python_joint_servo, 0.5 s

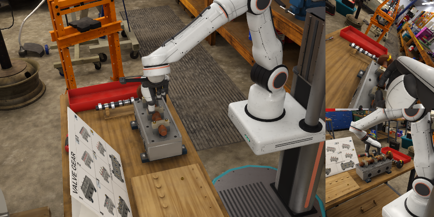R joints -15 13 102 -64 98 94, 557 -2 154, 1 0 -100, -13 -99 0, 2, tips 24 50 155, 26 84 157, 9 61 105, -14 57 94, -31 55 84. Torso joints 472. Base. Camera 758 1172 958, -17 -81 -56, -97 24 -5
arm.servo_j([-0.263, 0.231, 1.788, -1.118, 1.703, 1.632])
arm.gripper.move(0.002)
arm.move_thumb(0.024, 0.050, 0.155)
arm.move_index(0.026, 0.084, 0.157)
arm.move_middle(0.009, 0.061, 0.105)
arm.move_ring(-0.014, 0.057, 0.094)
arm.move_little(-0.031, 0.055, 0.084)
torso.move(0.472)
base.move(0.000, 0.000, 0.000)

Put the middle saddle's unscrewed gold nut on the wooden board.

arm.servo_j([-0.112, 0.539, 1.351, -1.070, 2.386, 1.968])
arm.move_index(0.025, 0.084, 0.157)
arm.move_middle(0.009, 0.062, 0.105)
arm.move_ring(-0.014, 0.056, 0.093)
arm.move_little(-0.030, 0.055, 0.084)
